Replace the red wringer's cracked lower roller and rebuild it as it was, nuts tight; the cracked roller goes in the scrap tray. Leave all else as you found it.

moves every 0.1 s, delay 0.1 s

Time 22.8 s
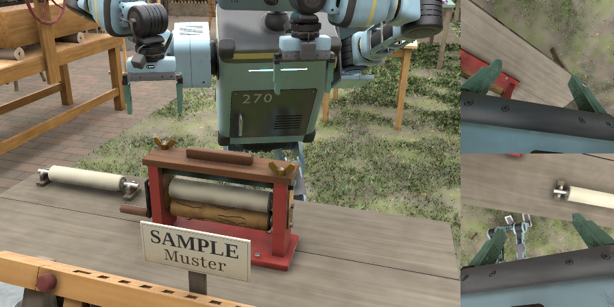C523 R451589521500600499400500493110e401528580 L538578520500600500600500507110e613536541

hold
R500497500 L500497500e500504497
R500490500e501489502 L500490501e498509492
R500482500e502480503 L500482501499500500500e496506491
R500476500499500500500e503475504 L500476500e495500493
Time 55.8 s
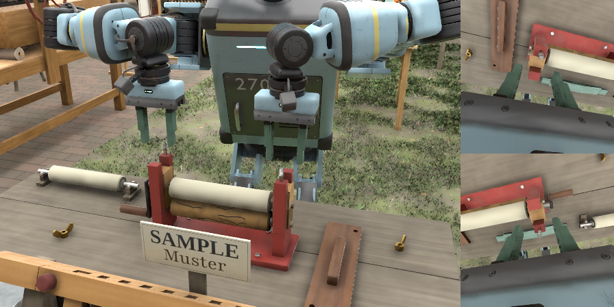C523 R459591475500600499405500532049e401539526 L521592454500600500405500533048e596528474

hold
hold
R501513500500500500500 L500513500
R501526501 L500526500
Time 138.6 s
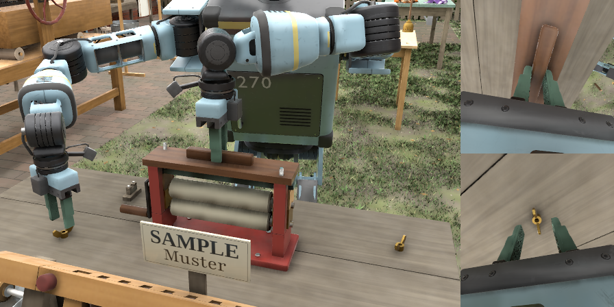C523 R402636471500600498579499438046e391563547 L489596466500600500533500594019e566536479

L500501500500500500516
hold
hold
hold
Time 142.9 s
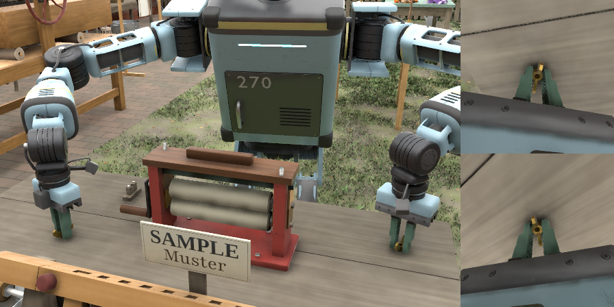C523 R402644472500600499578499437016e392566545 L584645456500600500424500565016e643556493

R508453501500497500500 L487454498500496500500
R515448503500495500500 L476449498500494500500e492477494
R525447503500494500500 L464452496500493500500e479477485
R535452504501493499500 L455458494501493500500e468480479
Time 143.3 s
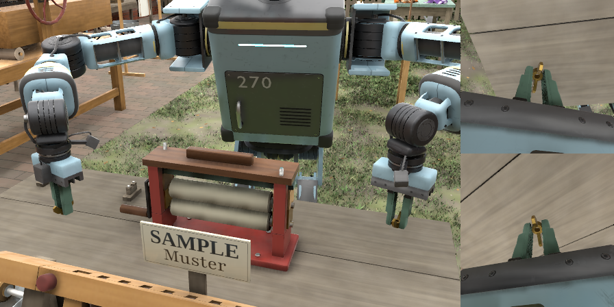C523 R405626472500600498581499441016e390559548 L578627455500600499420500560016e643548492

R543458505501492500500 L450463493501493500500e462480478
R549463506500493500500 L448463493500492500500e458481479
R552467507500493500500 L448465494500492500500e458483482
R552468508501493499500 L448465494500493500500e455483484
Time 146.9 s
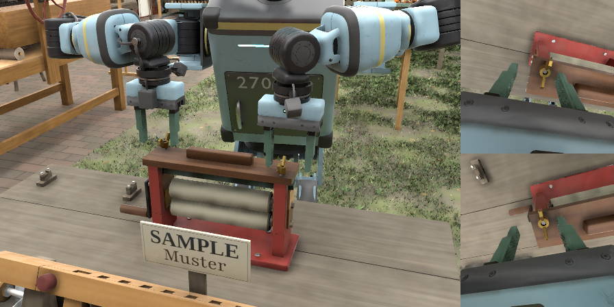C523 R457592480500600498595500468062e400545531 L523593449499600500405499533062e596532476

R472501503 L528500498
R476500522 L523500478
R493500532e486497524 L505500467
R515500531 L485500469
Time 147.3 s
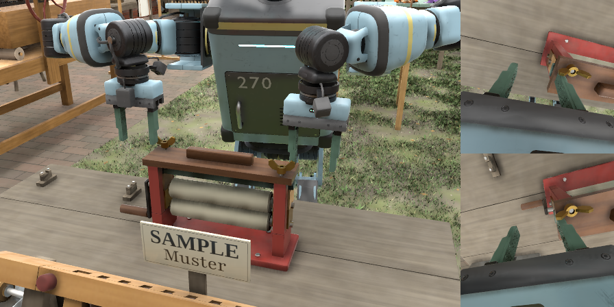C523 R446592484500600498595500467062e395547539 L534593445499600500405499533062e606532477

R530501514 L471500485
R534501494 L467501505
R522501476 L478501524e489494500
R504500466 L495501534e508490503
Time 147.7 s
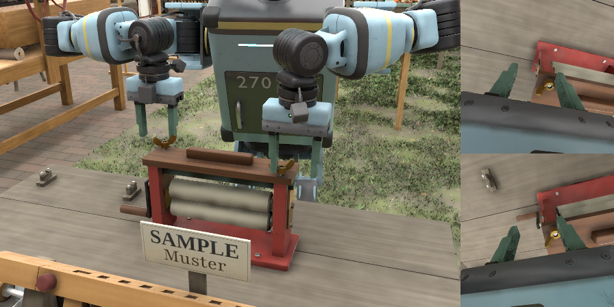C523 R458592487499600498595500468061e396545536 L522593442499600500406499533062e594534476

R483500472 L517500529
R468500487 L532501515
R468499509e483500525 L532499491
R478500527e481499531 L522500473
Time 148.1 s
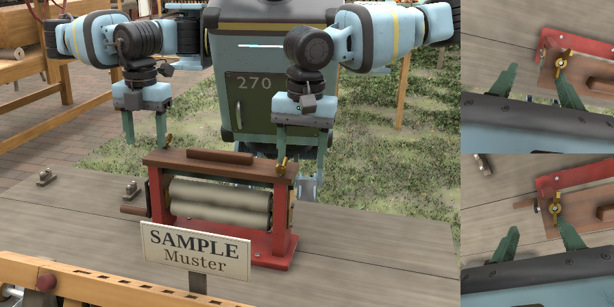C523 R450592478500600498595500468062e398546533 L530593451498600500406499533063e603531477

R499500533e488499521 L501500467
R520501528e498498504 L480500472
R531502509 L469502490
R532500488 L468500510
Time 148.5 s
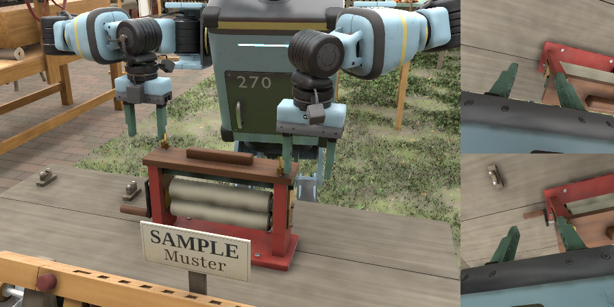C523 R452593490499600498595500467062e393546541 L528593439499600501405499533062e599533476

R518500472 L482500527
R499500466 L501500535
R479500476 L521500526
R467500492 L533500509
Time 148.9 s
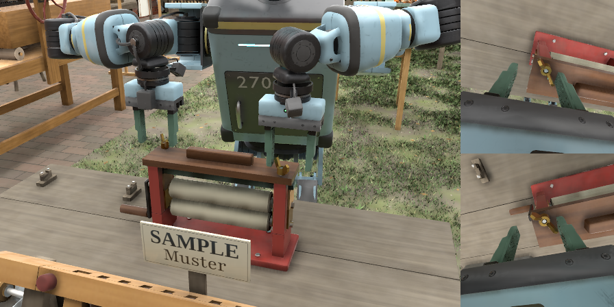C523 R457593479500600499595500468062e400546531 L524593450499600500406499533062e596532476

R470500514e482500527 L530500486
R482500530e482497530 L518500470
R504500532 L496500467
R524501524 L476500475
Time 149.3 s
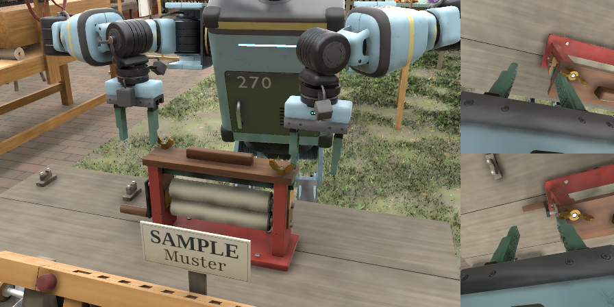C523 R447592486500600498594500467062e394546541 L533593443499600500406499533062e605532477

R533501504 L467501495
R530500483 L470501516
R514500470 L487501530
R493500466 L507500534e518489504
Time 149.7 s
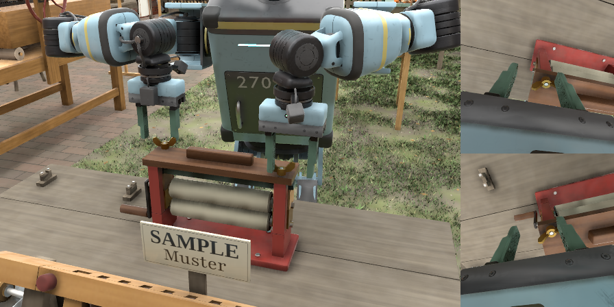C523 R459593485499600498595500468061e397545535 L521594444499600500406499533062e593534476

R475500479e496500506 L525500522e529492506
R466500499 L534500503
R472500519 L527500482
R487501533 L513501468
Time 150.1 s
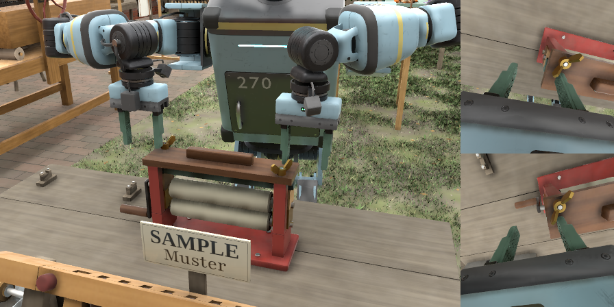C523 R448593479500600498595500468062e397546535 L532594450499600500406499533062e604531478

R510500531 L490500468
R528500520 L472500479
R533500498e514495477 L467500501
R527501479e519495471 L474500520
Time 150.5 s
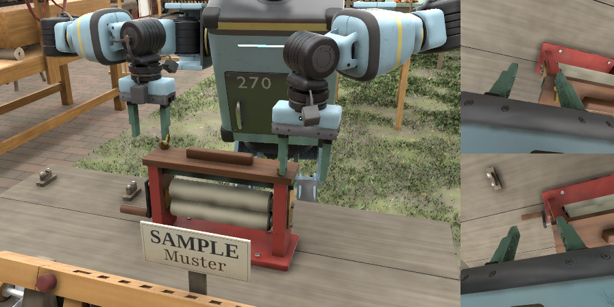C523 R454593490499600498595500468061e394546540 L526594439499600501406499533061e597534476

R507501471 L493500529
R490501474 L509501527
R499501488 L501501513
R516501502500500500468 L484501498500500500468
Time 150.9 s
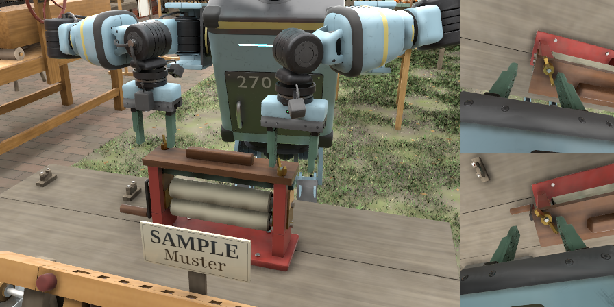C523 R456593479500600499595500467062e399546532 L524594450499600500405499533062e597532476

R515502505 L484502494
R506502502500504500500 L494503497500504500500
R501501501500523500500 L500501500500523500500
R500500501500544500500e501495500 L500500501500544500500
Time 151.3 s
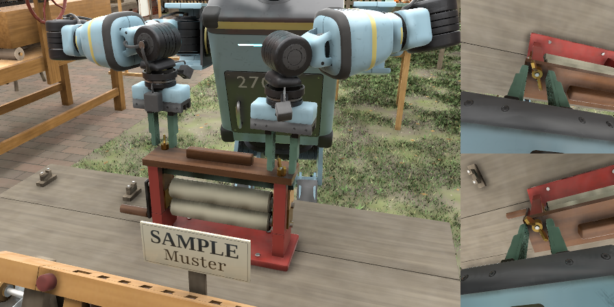C523 R461594481499600499592500461030e401546529 L519595448499600500408499539030e592533476

R500500500500554500500 L500500500500553500500
R500500500499556500500 L500500500500555500500
R500500500500556500500e501496500 L500500500500556500497e500504498
R500500500500555500500 L500500500500556500509
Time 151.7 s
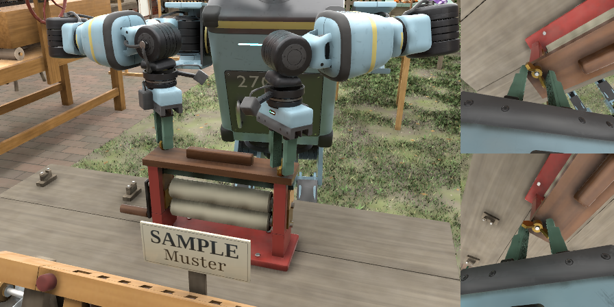C523 R461594481499600499537499407030e401545529 L519595448499600500463499593030e593536475

R500500500500555501500 L500500500500556500500
R500500500500552501500e501497499 L500500500500553500500
R500500500500534500500 L500500500500534500500
R500500500500514500500
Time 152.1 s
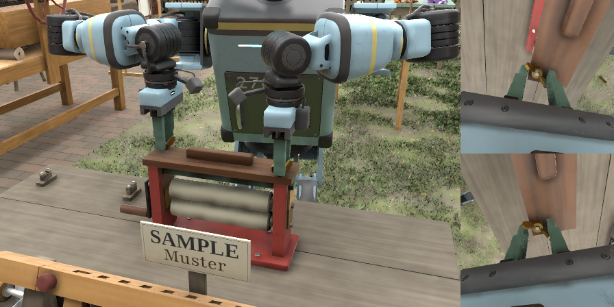C523 R461594481499600500464499407032e402543529 L519595448500600500537500593031e593538475

R500500500500505500497
hold
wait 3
R499499500501503500528 L500499500500503500528
R499495500 L500496500
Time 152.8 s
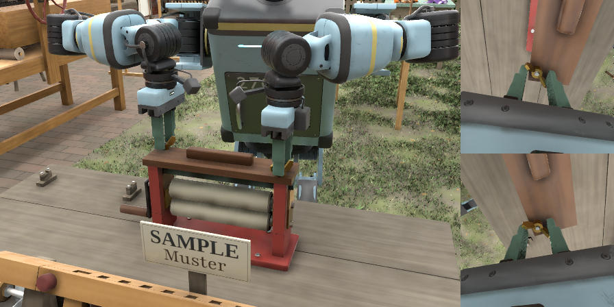C523 R461594481499600500460499408032e402543529 L519595448500600500540500592032e593538475

R500482500 L499483500
R500469501500501500525 L501469501500501500531e499482503
R498462508 L507461505e506478505
R494462517e498488506 L516462510e516480506
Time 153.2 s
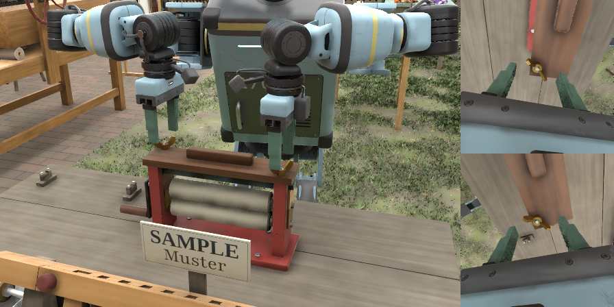C523 R461587481499600500458500409074e402540530 L519588448500600500542500591074e592534475

R488470532e486489524 L529471518e532486507
R483481544e479492535 L540481524501500500500e545492509
R484484542 L538484523e540492510
R488491533 L529490518
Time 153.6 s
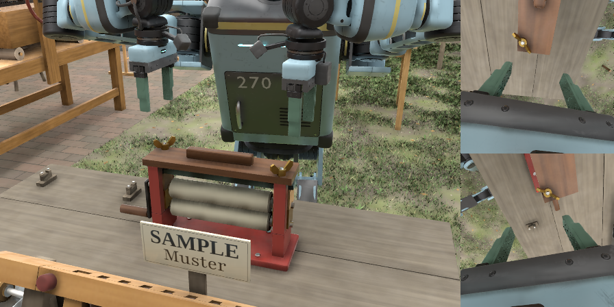C523 R456573493499600500458500409080e396535539 L531575455500600500542500591079e605528479

R493496517 L516496509
R497499505 L505499502
R499501500
hold
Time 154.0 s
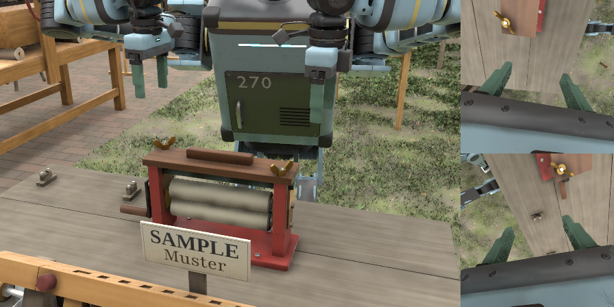C523 R453571502499600500458500409080e393535547 L539572460500600500542500591079e614527481

hold
hold
hold
hold
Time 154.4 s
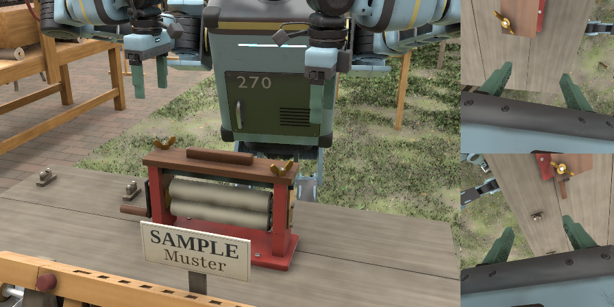C523 R453571502499600500458500409080e393535546 L539572460500600500542500591079e613527481

hold
hold
hold
hold
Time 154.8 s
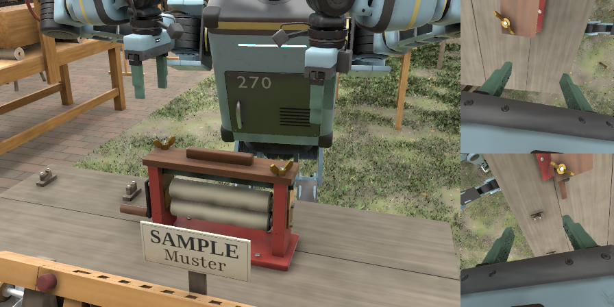C523 R453571502499600500458500409080e393535546 L539572460500600501542500591079e613527481

hold
hold
hold
hold
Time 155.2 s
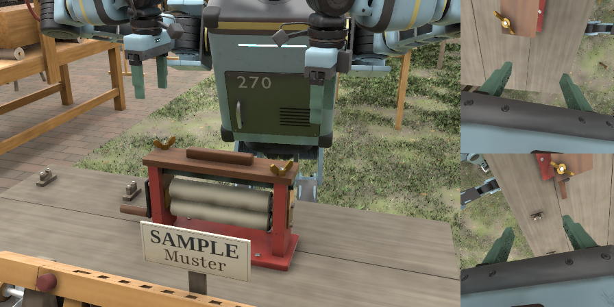C523 R453571502499600500458500409080e393535546 L539572460500600501542500591079e613527481

done
